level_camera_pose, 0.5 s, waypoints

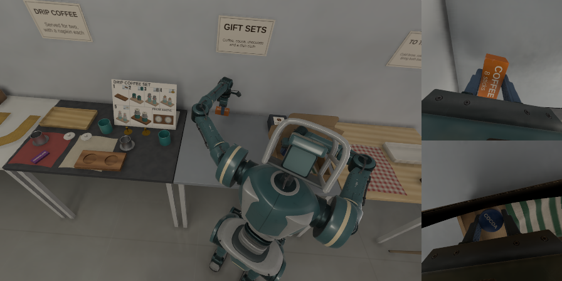R 509 979 802, 0 98 21, 100 1 -5, 43. L 131 910 1072, 0 100 0, -21 0 -98, 41. Base. Camera 1058, 4 75 66, 100 -5 0
R627745450500598521600501495043 L533728518500600500479500402041 B500500500

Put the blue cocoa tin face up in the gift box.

R627756450501598521600500495040 L533727518500600500479500402039
